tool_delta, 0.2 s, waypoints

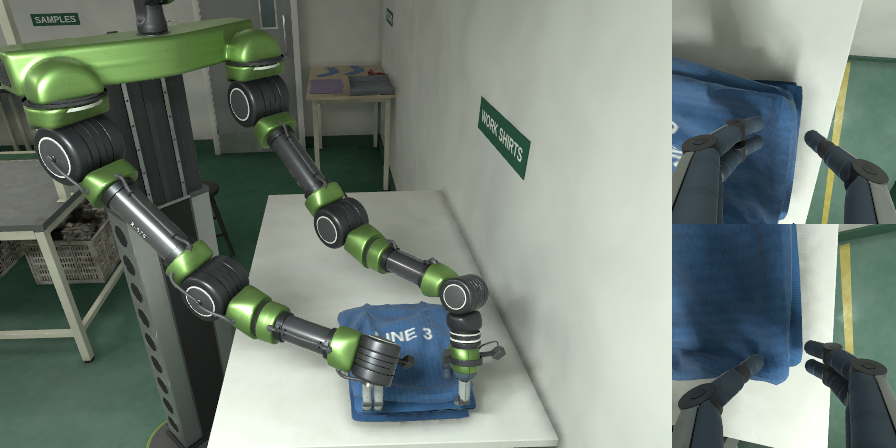R 53 830 747, 0 98 21, 2 21 -98, 45, tips 0 -31 145, 12 30 147, -12 30 147. L 237 829 750, -1 98 22, 2 22 -98, 44, tips 0 31 146, 12 -30 147, -12 -30 147. Base. Camera 927, -1 49 87, 100 3 0

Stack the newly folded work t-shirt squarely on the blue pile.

R500503497497500500501t500500500i500500500m500500500 L501503499496500500499t500500500i500500500m500500500 B500500500
